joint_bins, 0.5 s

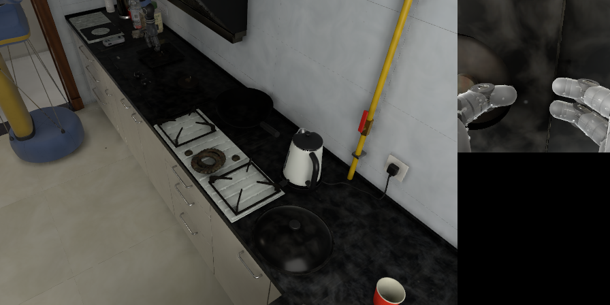R joints 106 46 -126 77 -67 17 26, 875 -494 33, 0 4 -100, -11 99 4, 40, tips 0 -32 160, 15 31 160, -15 31 160. Torso joints 663. Base. Camera 293 -2694 1114, 34 65 -68, 89 -47 -1

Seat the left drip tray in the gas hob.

124 129 130 123 131 137 124 42 128 128 128 128 128 128 128 128 128 128 128 128 128
